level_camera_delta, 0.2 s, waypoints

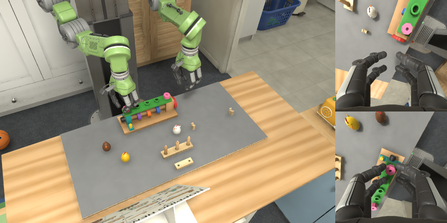R -148 737 683, 0 100 1, -76 0 65, 19, tips 18 -18 147, 18 18 147, -18 18 146, -18 -18 147. L 90 710 784, 0 100 0, -72 0 69, 20, tips 18 18 146, 18 -18 147, -18 -18 146, -18 18 147. Base. Camera 869, 2 75 66, 100 -2 0

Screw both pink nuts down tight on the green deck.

R500501500499499500499t500500500i500500500m500500500r500500500 L483503495500471500501t500500500i500500500m500500500 B500500500
